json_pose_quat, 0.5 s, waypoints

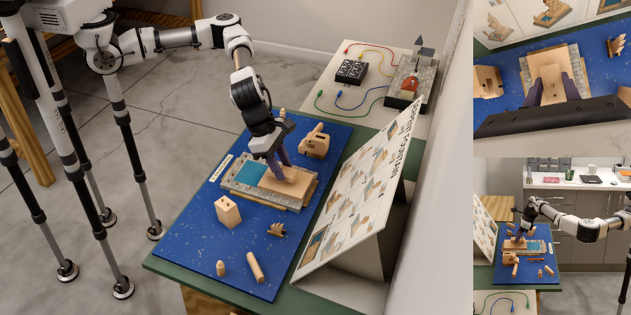R 816 -158 71, 43 -7 -90, -14 -99 0, 37. Base. Camera 990 -937 807, -27 70 -66, 95 32 -5
{"arm": {"position": [0.816, -0.158, 0.071], "rotation": [0.018, 0.973, -0.069, 0.220], "gripper": 0.037}, "base": [0.000, 0.000, 0.000]}

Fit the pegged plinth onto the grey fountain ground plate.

{"arm": {"position": [0.815, -0.157, 0.063], "rotation": [0.014, 0.973, -0.065, 0.223]}}
